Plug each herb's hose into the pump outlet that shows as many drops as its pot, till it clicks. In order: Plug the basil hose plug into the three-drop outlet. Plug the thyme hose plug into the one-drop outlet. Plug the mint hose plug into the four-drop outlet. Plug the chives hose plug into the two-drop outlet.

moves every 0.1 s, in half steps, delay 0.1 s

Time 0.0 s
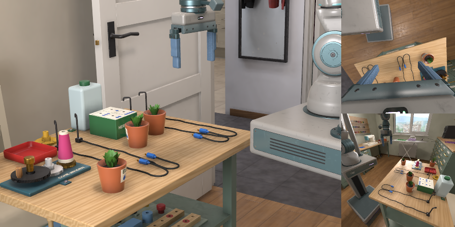C516 R516572603499600500425499433110e594474613

hold
B495500506
B484500520
B471499535
B467499541
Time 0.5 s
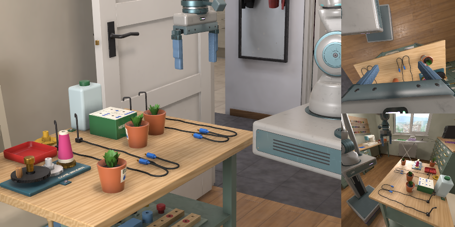C516 R518573598500600500427499431110e595474611

B475499531
hold
hold
hold
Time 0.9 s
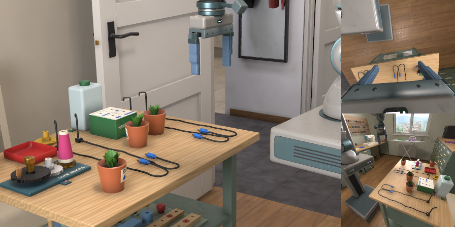C516 R525572583499600500433499426110e602474601

hold
hold
hold
R498504511500506500500
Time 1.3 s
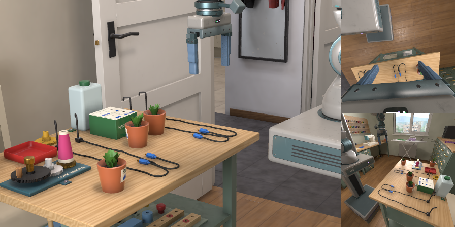C516 R524572584499600500432499426110e601474602

R495508526501516499493
R491516551501528499500
R484524573500540500488
R481530594500554500500
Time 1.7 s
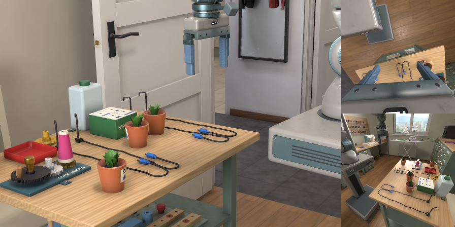C516 R523575591500600500423500437096e600475603

R479534608500562500493
R476536614501566501500
R477538615501566501493
R477536615501566501500
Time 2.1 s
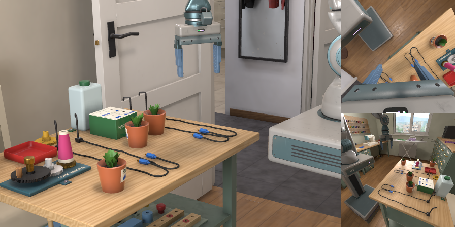C516 R518582613500600500403500476082e593476609

R477538615501566501493
R476536617501566501500
R477538615501566501493
R475536616501566501500
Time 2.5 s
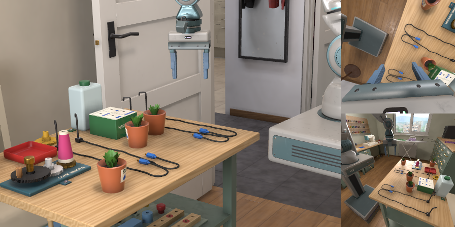C516 R513589637500600500403499523068e584480618

R476536614501566501493
R477536615501566501500
R477536615501566501493
R475534616501564501500
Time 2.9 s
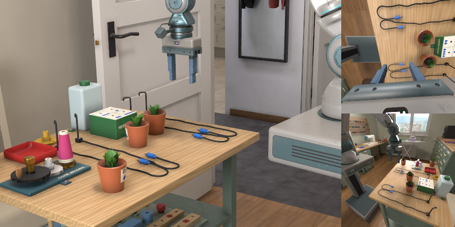C516 R508597661499600501425499566054e574487628

R475534616501564501493
R477532615501566501500
R477532615500566503493e461560557
R475530616500566503500e464566559
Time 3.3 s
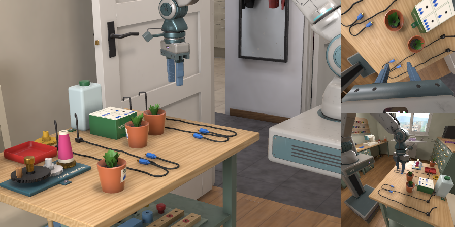C516 R503604685499600501463499593040e564498638

R476530617501566501493
R476532614501566501500
R476534611501564501496
R480532601501558501500
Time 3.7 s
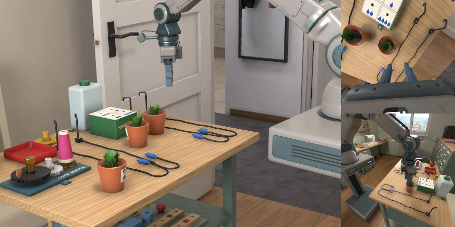C516 R498610709499600501509499600029e556513651

R482528584501548501500
R487526559501534501500
R491526536501520501500
R496518519501510501500
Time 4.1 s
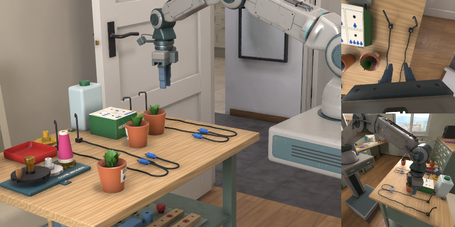C516 R494616725499600501539499592029e551532660

R499508507501504501497
R500502503501502501497
R500502500500500500500
hold
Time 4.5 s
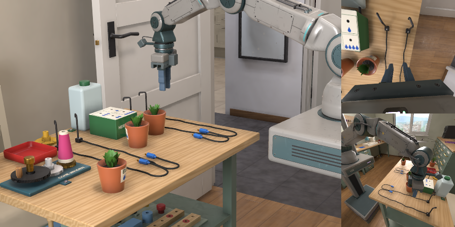C516 R494618726498600502543499590026e551535662

hold
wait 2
R505498491504502504500
R511498480509504508500
R521496460513508515500
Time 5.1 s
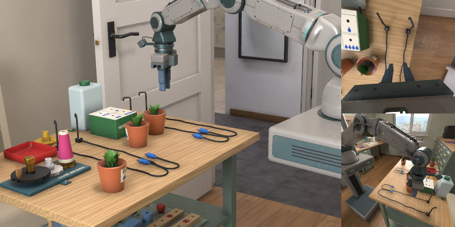C516 R494618726497600503543499590026e551533661

R530498444518512522500
R538496429524514527500
R542496419525514532500
R548496410527516536500
